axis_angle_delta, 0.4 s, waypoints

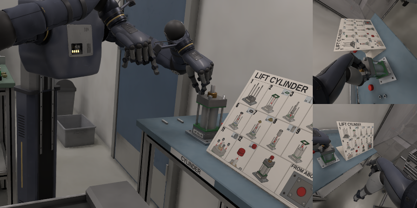R 468 -110 254, 1 26 -97, 100 -5 0, 72, tips 15 -12 123, 15 106 124, 6 44 74, -10 40 66, -21 39 60. L 552 139 168, 11 32 -94, -95 31 0, 1, tips 16 -36 124, 17 -59 125, 6 -45 63, -10 -43 56, -22 -41 51. Base. Camera 1055 -956 427, -51 82 -26, 84 54 9

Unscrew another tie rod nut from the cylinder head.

right position: 0.0 0.2 0.0; rotation: -1.00 -0.09 0.01 0.1; gripper: 7.2; thumb: 0.0 0.0 0.0; index: 0.0 0.0 0.0; middle: 0.0 0.0 0.1; ring: 0.0 0.0 0.0; little: 0.0 0.0 0.1
left position: 0.0 0.2 0.4; rotation: 0.01 0.00 -1.00 40.1; gripper: 0.6; thumb: 0.0 0.4 0.0; index: 0.0 -0.4 0.0; middle: 0.0 0.0 0.0; ring: 0.0 0.1 0.0; little: 0.0 0.0 0.1
base: 0.0 0.0 0.0
